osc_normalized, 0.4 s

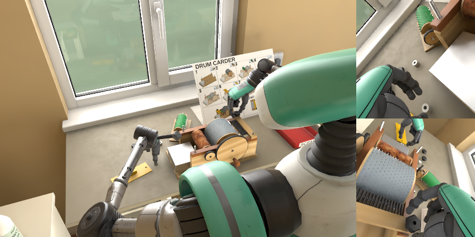R 603 -165 985, -1 -1 -100, 26 97 -1, 10, tips 0 29 124, 29 65 125, 7 45 71, -10 41 64, -22 41 57. L 570 204 895, 0 3 -100, -96 27 1, 30, tips 15 -25 124, 23 -69 125, 6 -69 125, -10 -40 66, -21 -39 60. Base. Camera -215 330 1655, 77 -23 -59, -32 -95 -5

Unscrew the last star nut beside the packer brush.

[0.000, 0.000, 0.000, 0.000, 0.000, 0.000, 0.76, 0.068, 0.030, -0.007, -0.051, -0.032, -0.008, 0.000, 0.000, 0.000, 0.000, 0.000, 0.000, 0.000, 0.000, 0.000, 0.000, 0.000, 0.000, 0.000, 0.000, 0.000, 0.38, 0.000, 0.000, 0.000, 0.000, 0.000, 0.000, 0.000, 0.000, 0.000, 0.000, 0.000, 0.000, 0.000, 0.000, 0.000, 0.000, 0.000, 0.000]
